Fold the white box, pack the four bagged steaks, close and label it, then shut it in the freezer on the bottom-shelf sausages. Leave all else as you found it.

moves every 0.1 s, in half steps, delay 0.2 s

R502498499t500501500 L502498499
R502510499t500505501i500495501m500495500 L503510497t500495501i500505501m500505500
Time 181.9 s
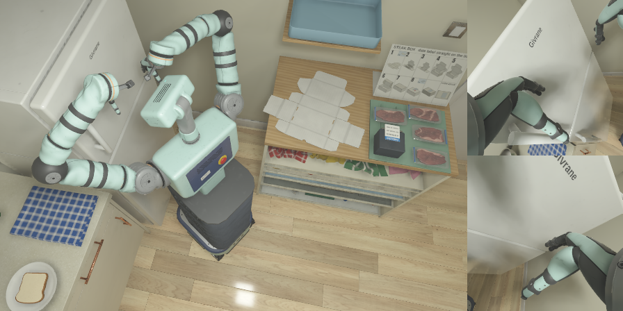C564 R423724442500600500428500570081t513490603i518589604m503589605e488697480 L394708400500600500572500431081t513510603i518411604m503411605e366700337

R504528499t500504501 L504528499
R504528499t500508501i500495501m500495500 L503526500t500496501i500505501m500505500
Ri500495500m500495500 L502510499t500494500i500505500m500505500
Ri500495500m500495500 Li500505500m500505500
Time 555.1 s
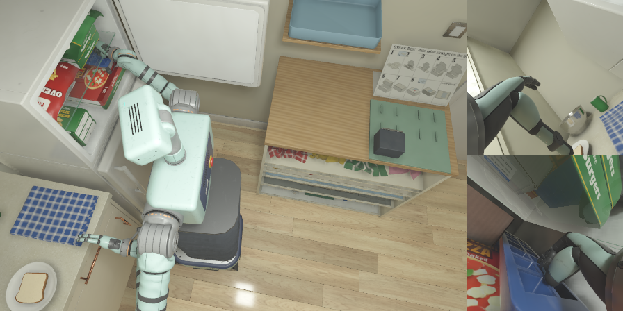C564 R342759509433568530452429552000t518538567i515541605m505537562e440782457 L368786301412547508547588495081t513526594i517396594m504396595e434764227

R522506495
R522506495501502502500t500497501
R522506495i500498499
R522506495
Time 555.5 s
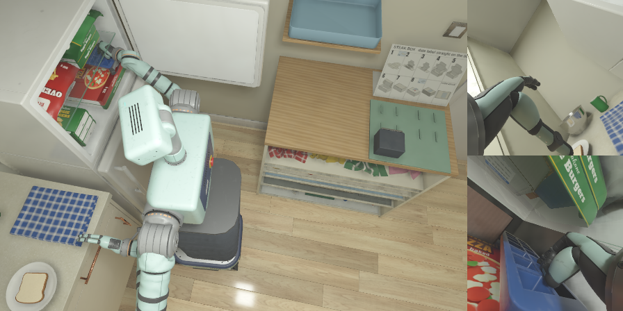C564 R346758507433568530452429552000t517537567i515541605m505537562e444784456 L368786301412547508547588495081t513526594i517396594m504396595e434764227

R523506493i500498499
R525506495i500499500
R520506496t499499501i499500500
R514506498i500499500
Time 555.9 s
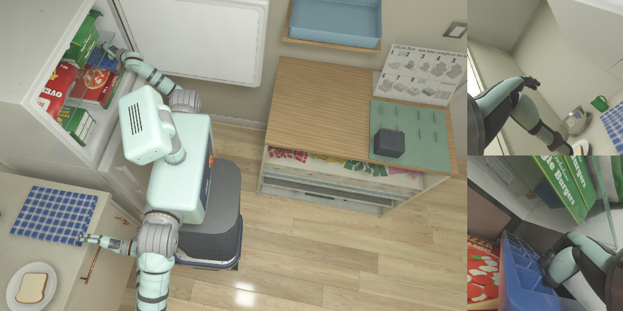C564 R351758506433568531452429552000t518536568i514541605m505537562e448785455 L368786301412547508547588495081t513526594i517396594m504396595e434764227

R508506501i500496499
hold
Rt500499500
R500506503500502503500
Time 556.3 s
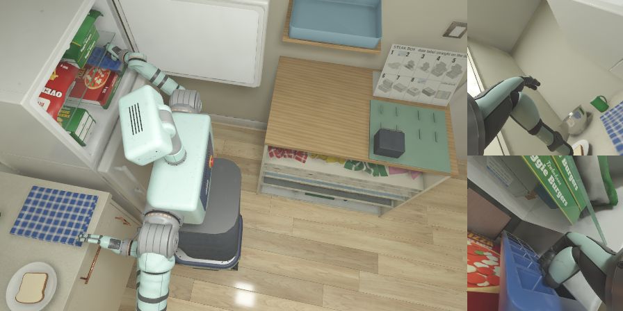C564 R353758505433568531452429552000t517537568i514541605m505537562e450785454 L368786301412547508547588495081t513526594i517396594m504396595e434764227

hold
hold
R506506500
R512506498502500499500
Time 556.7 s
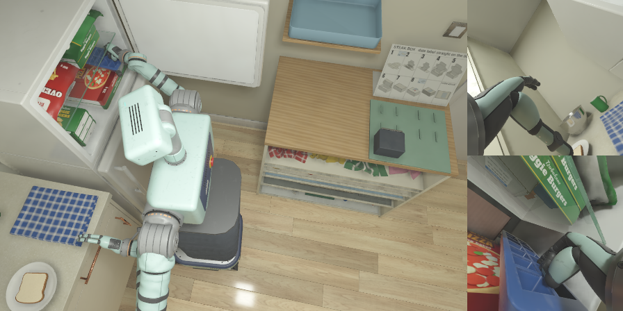C564 R353758505433568531453429553000t518537568i514541605m505537562e449786454 L368786301412547508547588495081t513526594i517396594m504396595e434764227

R517504496500500497500t500499500i500496499
R522504495499502498500t499500500
R523502496499502498500
R523502496499502498500
